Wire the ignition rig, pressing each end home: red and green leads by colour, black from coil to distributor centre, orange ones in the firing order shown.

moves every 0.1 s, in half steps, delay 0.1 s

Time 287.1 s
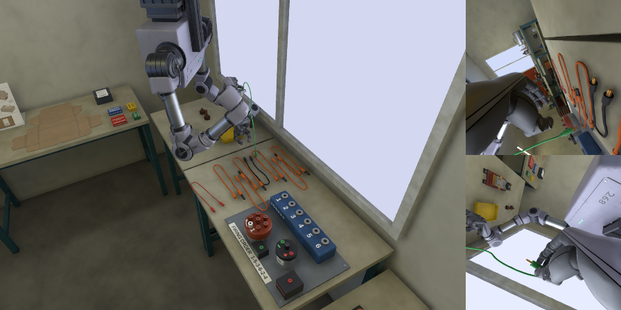C540 R503665559565533569427500569006t516534625i521556626m505555624r488543556l472540551e441705513 L505759590528525407596500529026t515473624i522433625m505432625r489460566l473462560e451705655

hold
hold
hold
hold
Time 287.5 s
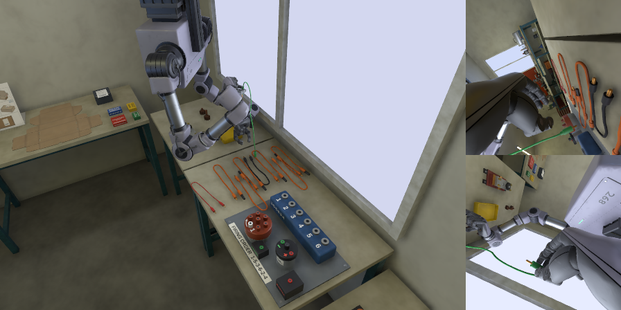C540 R503665559565533569427500569006t515534625i521556626m505555624r488543556l472540551e441705513 L505759590528525407596500529026t515473624i522433625m505432625r489460566l473462560e451705655

hold
hold
hold
hold
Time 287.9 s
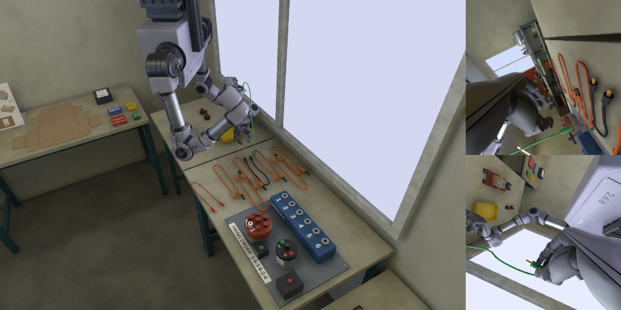C540 R503665559565533569427500569006t515534625i521556626m505555624r488543556l472540551e441705513 L505759590528525407596500529026t515473624i522433625m505432625r489460566l473462560e451705655

hold
hold
hold
hold
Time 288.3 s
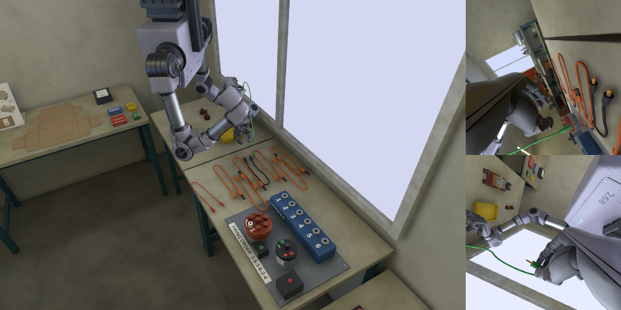C540 R503665559565533569427500569006t515534625i521556626m505555624r488543556l472540551e441705513 L505759590528525407596500529026t515473624i522433625m505432625r489460566l473462560e451705655

hold
hold
Rt502510498m500497499
hold
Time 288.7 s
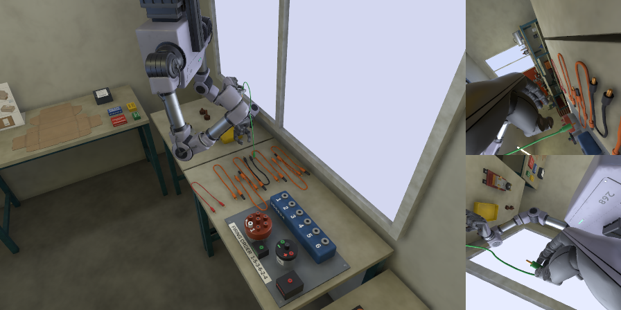C540 R503665559565533569427500569006t515534625i521556626m505555624r488543556l472540551e441705513 L505759590528525407596500529026t515473624i522433625m505432625r489460566l473462560e451705655

hold
hold
hold
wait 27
Rt502511496i499493498
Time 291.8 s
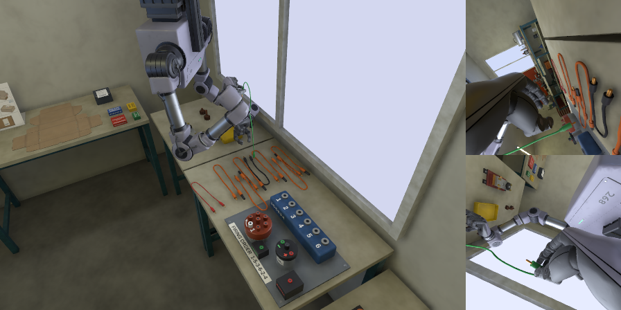C540 R503665559565533569427500569006t515534626i521556626m505554624r488543556l472540551e441705513 L505759590528525407596500529026t515473624i522433625m505432625r489460566l473462560e451705655

hold
hold
hold
hold
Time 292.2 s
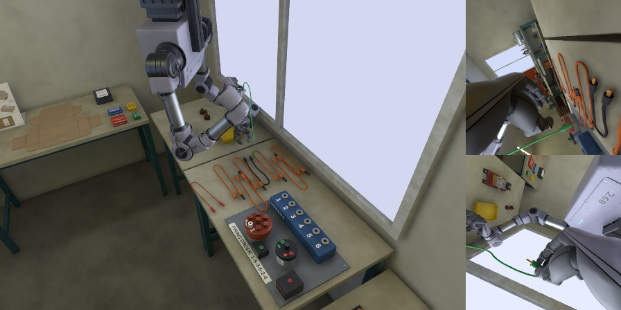C540 R503665559565533569427500569006t516535625i521556626m505555624r488543556l472540551e441705513 L505759590528525407596500529026t515473624i522433625m505432625r489460566l473462560e451705655

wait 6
Rt501509497m500497498
hold
hold
hold
hold
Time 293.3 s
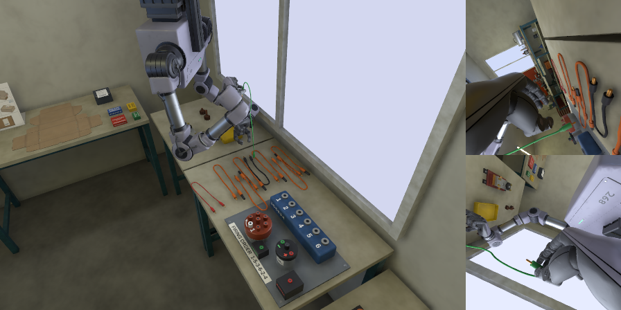C540 R503665559565533569427500569006t516534625i521556626m505554624r488543556l472540551e441705513 L505759590528525407596500529026t515473624i522433625m505432625r489460566l473462560e451705655

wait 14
Ri499492497m500499499
hold
hold
hold
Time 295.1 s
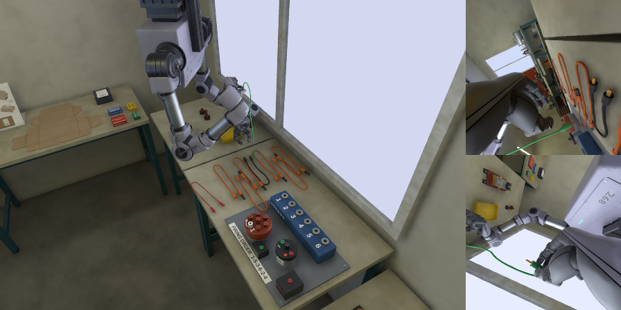C540 R503665559565533569427500569006t516534625i521555626m505554623r488543556l472540551e441705513 L505759590528525407596500529026t515473624i522433625m505432625r489460566l473462560e451705655

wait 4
L509506487500502500500
L519510469497504500500
R501500498498500499500 L529514451497504500500
L530516447499504502500
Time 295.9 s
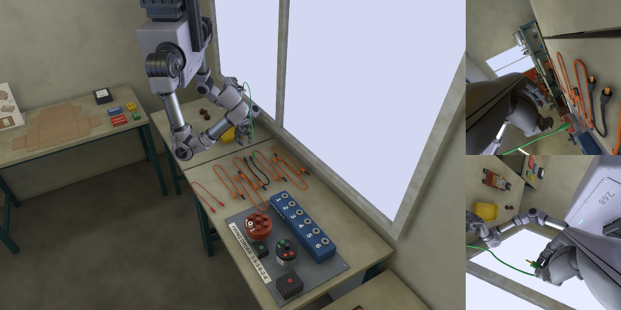C540 R503665559565533569427500569006t516534625i521555626m505554623r488543556l472540551e441705513 L507760588527524407596500528026t515473624i522433625m505432625r489460566l473462560e454706652

L530518447499504502500
L527514450499504502500
L519508456
L513504464
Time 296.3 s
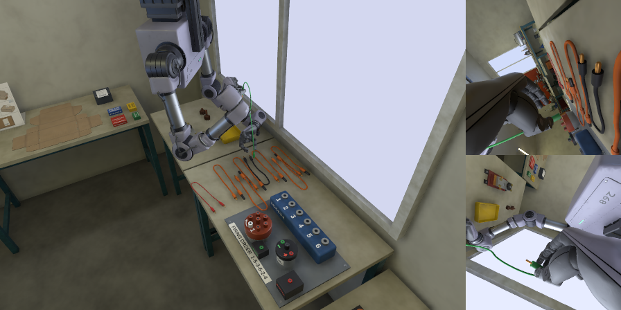C540 R503665559565533569427500569006t516534625i521555626m505554623r488543556l472540551e442705513 L512763578524522406597501525026t515473624i522433625m505432625r489460566l473462560e463707643

L509502471
L505500478
L502500489
hold
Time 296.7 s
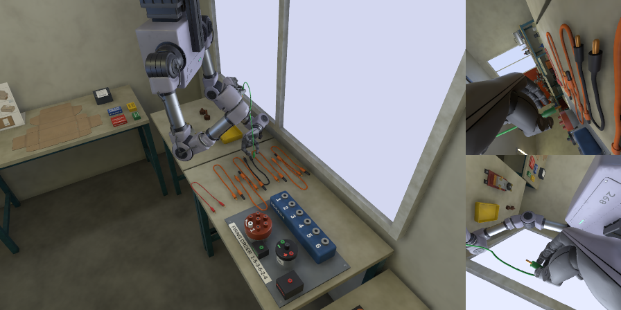C540 R503665559565533569427500569006t516534625i521555626m505554623r488543556l472540551e442705513 L515764571524523406597502525026t515473624i522433625m505432625r489460566l473462560e466707639

hold
Li500502500m500501500
Lt500496500i500505500m500504500
Rt501510497m500499500
Li500505500m500504500
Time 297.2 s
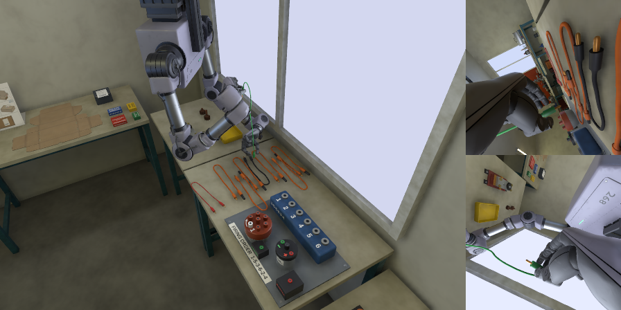C540 R503665559565533569427500569006t516534625i521555626m505554623r488543556l472540551e442705513 L515764570524523406597502525025t515473624i522434625m505433625r489460566l473462560e466707638

Lt500497500i500505500m500504500
Li500505500m500504500
Lt500497500i500505500m500504500
Lt500497500i499505500m500504500
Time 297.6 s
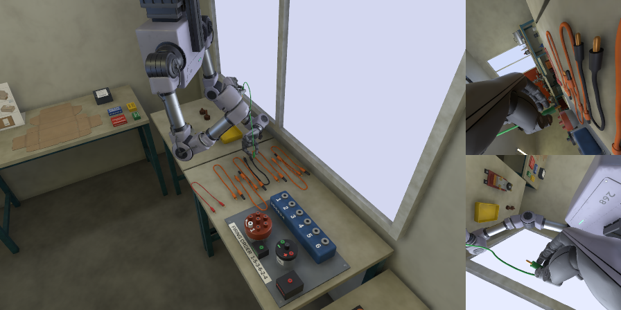C540 R503665559565533569427500569006t515534625i521555626m505555624r488543556l472540551e442705513 L515764570524523406597502525014t515469624i522441625m505439625r489460566l473462560e466707638

Lt500497501i499506500m500504501
Lt500501500i500501499m500504500
Li500500499m500505500
Lt500497499i500503499m500501499
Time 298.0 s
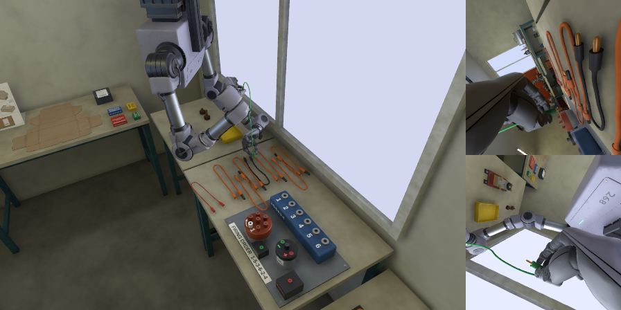C540 R503665559565533569427500569006t515534625i521555626m505555624r488543556l472540551e442705513 L515764570524523406597502525008t515467625i521445626m505443626r489460566l473462560e466707638

Lt500492498i500505499m500502498r500500499l500500499
Lt501489498i499506499m500503498r500500497l500500497
Lm500502499
Lt501495499i500503499m500502500r500500497l500500497
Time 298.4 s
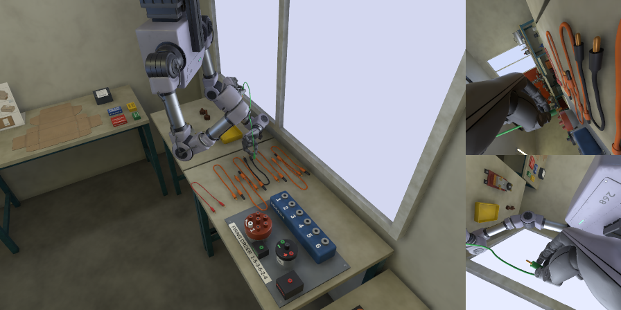C540 R503665559565533569427500569006t515534625i521555626m505555624r488543556l472540551e442705513 L515764570524523406597502525000t515462623i521449625m505447624r489460565l473462559e466707638

Lt500503501i500500501m500498501r500500502l500500502
Lt499500501m500501501
Lt500498501m500502501
Lm500502501
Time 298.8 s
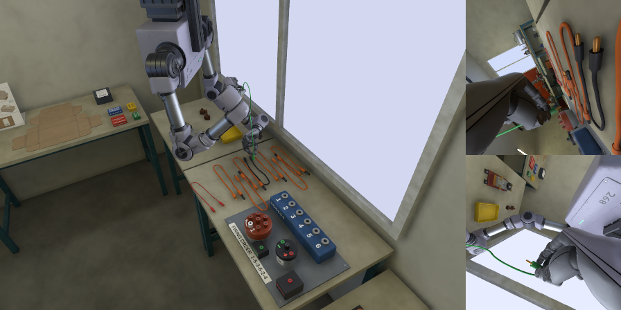C540 R503665559565533569427500569006t515534625i521555626m505555624r488543556l472540551e442705513 L515764570524523406597502525000t515462624i521448626m505447624r489460565l473462559e466707638

Lt500499500i500502499m500499500
Li500501499
Lt500505499i501491501m500493500
L499500502t500511500i501484501m500486501
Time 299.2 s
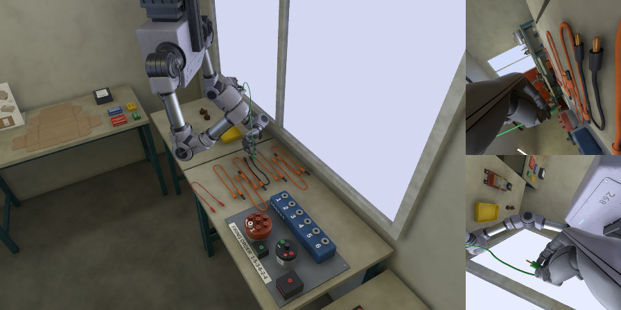C540 R503665559565533569427500569006t515534625i521555626m505555624r488543556l472540551e442705513 L515764570524523406597502525000t515461625i521450625m505449625r489460566l473462559e466707638

Lt500512500i502482500m500485500
L498502511i501487499m500490500
L492504530i501494499
L486508554
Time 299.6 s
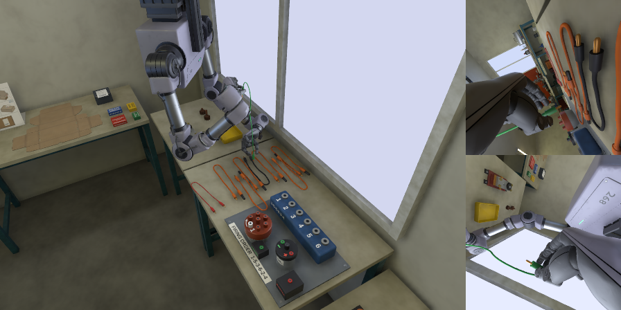C540 R503665559565533569427500569006t515534625i521555626m505555624r488543556l472540551e442705513 L515764571524523406597502525025t515473625i522434626m505433625r489460566l473462559e466707639

L480514572
L482516577
L483518572
L486516559
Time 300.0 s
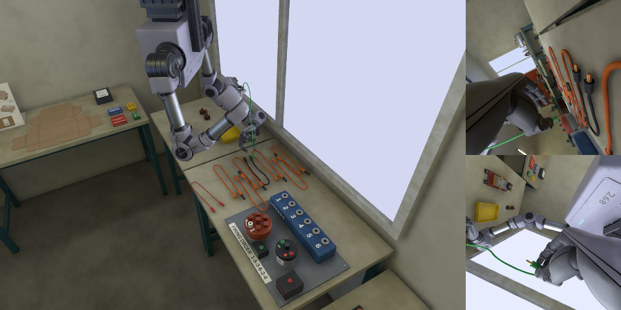C540 R503665559565533569427500569006t515534625i521555626m505555624r488543556l472540551e442705513 L511766584524523406597502525028t514474625i522432625m505432625r489460566l473462559e464706647

L488514548
L492508530
L497504513
hold
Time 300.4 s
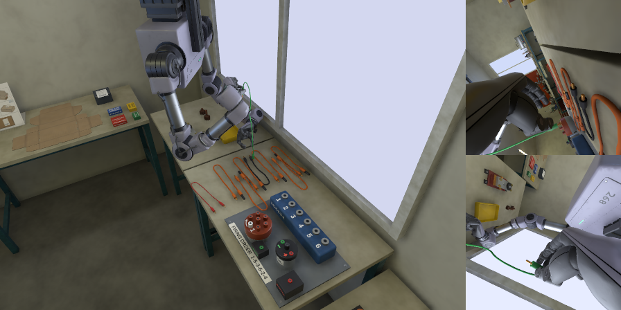C540 R503665559565533569427500569006t515534625i521555626m505555624r488543556l472540551e442705513 L509769594524523406597502525028t514474625i522432625m505432625r489460566l473462559e463705652

hold
hold
hold
Rt503510498i499492497
hold
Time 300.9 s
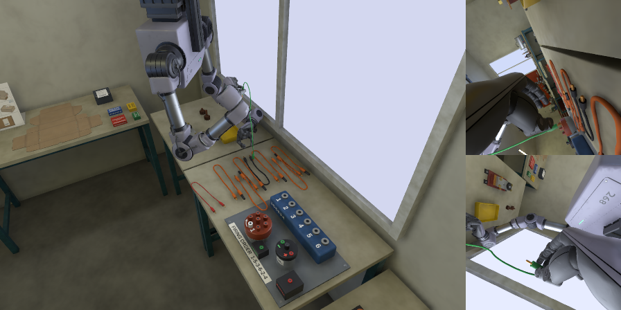C540 R503665559565533569427500569006t515534625i521555626m505555624r488543556l472540551e442705513 L509769594524523406597502525028t514474625i522432625m505432625r489460566l473462559e463705653

hold
hold
hold
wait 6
L503496481m500501500
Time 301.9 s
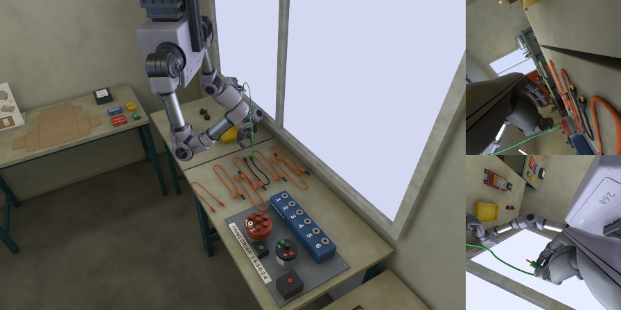C540 R503665559565533569427500569006t516534625i521555626m505554624r488543556l472540551e442705513 L509769594524523406597502525028t514474625i522432625m505432625r489460566l473462559e463705652

Rt501510497m500499500 L507490458499500502500
L512486437497500500500
L514484428497500500500
L516484426497500500500
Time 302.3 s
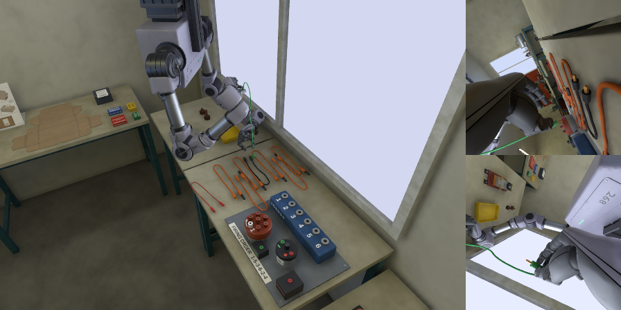C540 R503665559565533569427500569006t516534625i521555626m505555624r488543556l472540551e442705513 L510767585524522405597502525027t514474625i522432625m505433625r489460566l473462559e464706649

L513484430
L513490442499498502500
L509494452
L509496465
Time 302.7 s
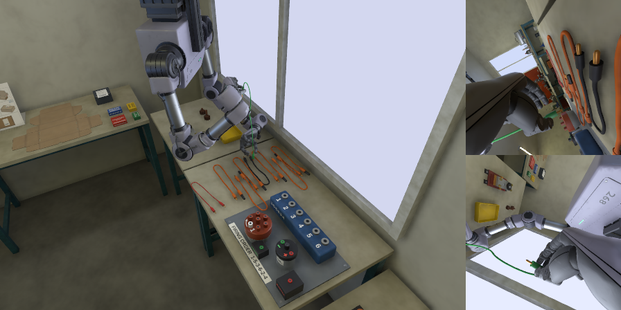C540 R503665559565533569427500569006t515534625i521555626m505555624r488543556l472540551e442705513 L513765572524521405597503525027t514474625i522432625m505433625r489460566l473462559e465707640

L507498477
L503500487
hold
hold
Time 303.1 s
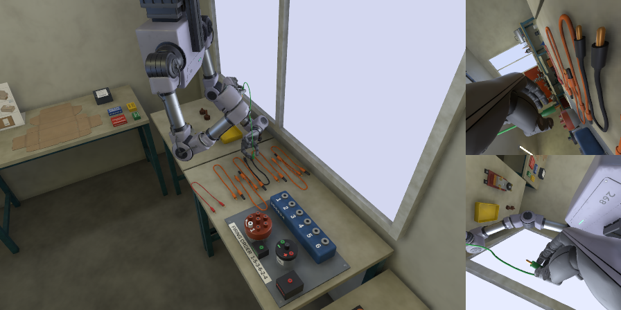C540 R503665559565533569427500569006t515534625i521555626m505555624r488543556l472540551e442705513 L514764567524521405597503525027t514474625i522432625m505433625r489460566l473462559e467707636

Lt501497500i500502500m500502500
Lt501494500i500505500m500505500
Lm500505500
Lt500495500i499505500m500505500
Lt500495500i499505500m500505500
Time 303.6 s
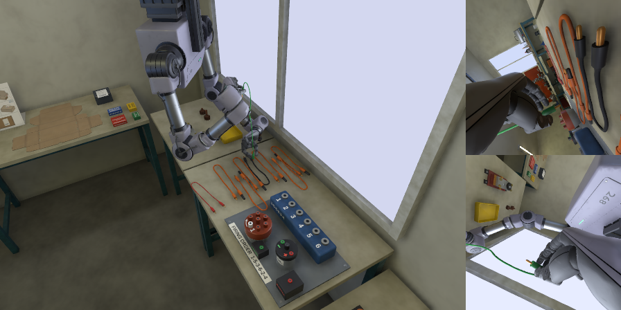C540 R503665559565533569427500569006t515534625i521555626m505555624r488543556l472540551e442705513 L514764567524521405597503526017t515469625i522437625m505437625r489460566l473462559e467707636

Lt500495500i499505500m500505500
Lt500495500i499506500m500505500
Lt499500500i499506500m500505500
Lt500496499i500502499m500501499
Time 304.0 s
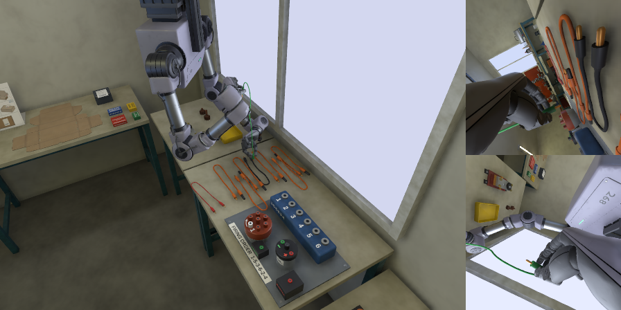C540 R503665559565533569427500569006t515534625i521555626m505555624r488543556l472540551e442705513 L514764567524521405597503526009t515466625i521442626m505443626r489460566l473462559e467707636

Lt501490497i500502498m500502498r500500498l500500499
Lt502485495i500503498m500503497r500500497l500500497
Li500505498m500505498r500500497
Li499507498m500506498r500500497l500500498
